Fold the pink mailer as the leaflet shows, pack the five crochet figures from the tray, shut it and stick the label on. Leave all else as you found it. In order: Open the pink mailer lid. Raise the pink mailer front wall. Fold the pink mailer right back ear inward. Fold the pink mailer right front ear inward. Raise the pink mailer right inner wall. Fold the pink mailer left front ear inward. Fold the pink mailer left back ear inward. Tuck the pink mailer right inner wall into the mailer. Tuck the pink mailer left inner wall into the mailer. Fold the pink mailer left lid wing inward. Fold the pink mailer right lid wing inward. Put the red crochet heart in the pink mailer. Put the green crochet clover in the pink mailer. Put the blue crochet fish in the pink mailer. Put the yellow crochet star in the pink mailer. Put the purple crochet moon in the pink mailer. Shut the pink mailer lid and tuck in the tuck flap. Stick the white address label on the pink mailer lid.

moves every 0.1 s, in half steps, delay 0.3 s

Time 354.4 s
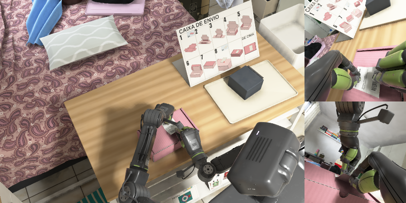C554 R511813437457549576490414550000t516540623i517549625m506545562r490543556l478541551e604810420 L501818450502600506463506407000t515458624i518449625m506456564r491459557l479459552e470786355

Lr500498499
hold
Rt503511496i501489495
Rt501504499i500496499
Rt500499500i500501500
Rt500496500i500503500
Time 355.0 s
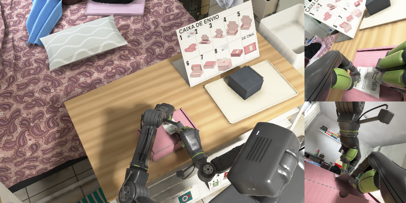C554 R511813437457549576490414550000t516540623i517549625m506545562r490543556l478541551e604810420 L501818450502600506463506407000t515458624i518449625m506455563r490457556l478458551e470786356

Rt500495500i500505500
Rt500492500i499510500m500500502r500498504l500500503
Rt501492500m500498507r500499504l500499503
Rt501493500m500497507r500498507l501497504
R501498498t501496501m500500505l501498505
